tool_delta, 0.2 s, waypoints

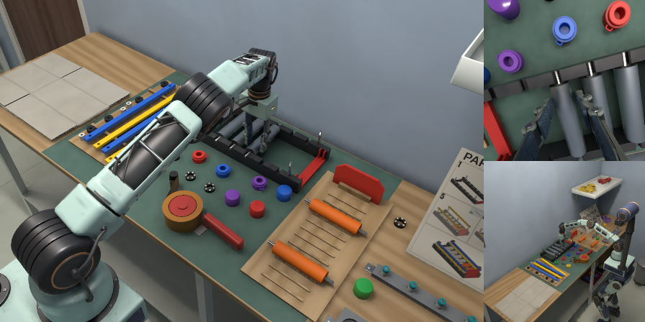R 63 861 958, 0 100 0, -80 0 60, 43. Base. Camera 924, 2 70 71, 100 -2 0

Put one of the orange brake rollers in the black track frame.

R505494479500500505504
